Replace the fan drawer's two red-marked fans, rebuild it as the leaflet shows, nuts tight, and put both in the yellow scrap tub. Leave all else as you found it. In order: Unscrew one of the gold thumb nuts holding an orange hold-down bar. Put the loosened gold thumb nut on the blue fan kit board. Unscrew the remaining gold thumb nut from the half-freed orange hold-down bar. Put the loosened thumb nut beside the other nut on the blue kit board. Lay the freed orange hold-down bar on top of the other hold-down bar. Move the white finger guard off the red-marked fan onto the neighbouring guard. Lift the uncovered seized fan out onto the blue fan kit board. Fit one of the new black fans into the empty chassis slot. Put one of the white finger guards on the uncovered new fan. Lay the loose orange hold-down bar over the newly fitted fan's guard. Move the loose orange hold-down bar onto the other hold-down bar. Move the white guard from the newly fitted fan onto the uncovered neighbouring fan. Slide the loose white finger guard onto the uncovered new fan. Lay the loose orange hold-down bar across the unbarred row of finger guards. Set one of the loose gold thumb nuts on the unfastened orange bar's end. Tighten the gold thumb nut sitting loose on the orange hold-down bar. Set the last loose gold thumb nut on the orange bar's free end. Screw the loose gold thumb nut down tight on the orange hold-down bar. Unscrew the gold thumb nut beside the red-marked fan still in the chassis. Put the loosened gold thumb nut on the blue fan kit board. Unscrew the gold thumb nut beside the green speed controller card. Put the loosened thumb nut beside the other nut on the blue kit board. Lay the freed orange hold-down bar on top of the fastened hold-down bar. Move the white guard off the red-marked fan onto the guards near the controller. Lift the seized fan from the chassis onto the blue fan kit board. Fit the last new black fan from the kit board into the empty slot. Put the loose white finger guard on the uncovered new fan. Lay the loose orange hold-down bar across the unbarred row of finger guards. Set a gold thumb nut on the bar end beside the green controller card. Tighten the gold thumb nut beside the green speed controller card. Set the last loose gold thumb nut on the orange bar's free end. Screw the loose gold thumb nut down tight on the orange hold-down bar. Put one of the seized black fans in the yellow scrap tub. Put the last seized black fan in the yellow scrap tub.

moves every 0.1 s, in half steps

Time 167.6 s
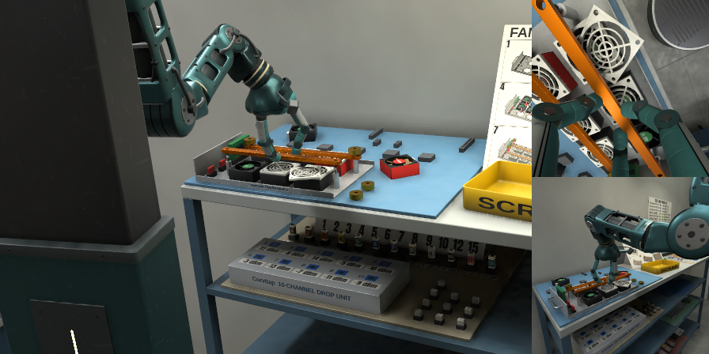C521 R494626611505600507400505505032t500468654i508505653m472516654e451581547

hold
R500502500
hold
R500500500501500502500
R500500500
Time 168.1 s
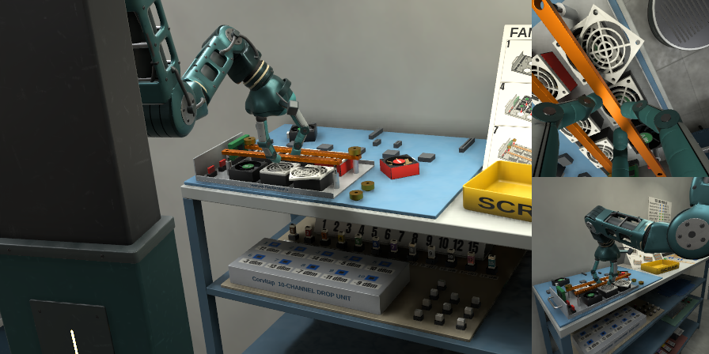C521 R494627611505600508400504504032t500468654i508505653m472516654e451581547

hold
hold
R500492500503500500500
R500486500506500501500
hold
R502496499
